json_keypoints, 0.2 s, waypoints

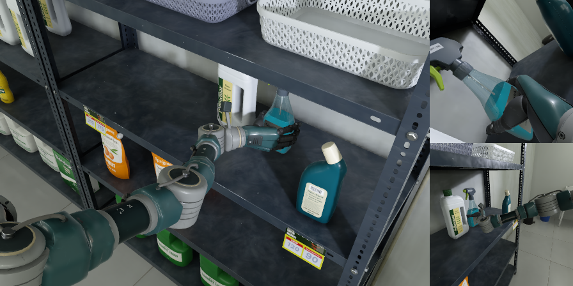R 844 -124 86, 99 5 -12, 5 -100 0, 89, tips 16 -7 124, 21 100 126, 4 95 126, -12 98 122, -28 102 104. Camera 14 -546 806, 58 47 -66, 63 -78 0
{"arm": {"points": [724.7, -130.4, 100.4, 840.8, -69.6, 85.6, 846.4, -178.9, 85.8], "thumb": [15.5, -7.0, 124.2], "index": [21.3, 100.4, 125.6], "middle": [4.0, 94.6, 125.5], "ring": [-12.4, 98.2, 121.8], "little": [-27.8, 101.7, 103.7]}}

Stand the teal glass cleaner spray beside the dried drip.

{"arm": {"points": [723.7, -130.9, 101.2, 840.2, -77.4, 86.5, 845.1, -171.9, 86.4], "thumb": [13.9, 14.6, 127.2], "index": [20.2, 92.3, 127.5], "middle": [3.9, 84.6, 124.5], "ring": [-12.2, 93.8, 122.3], "little": [-27.8, 102.7, 103.7]}}
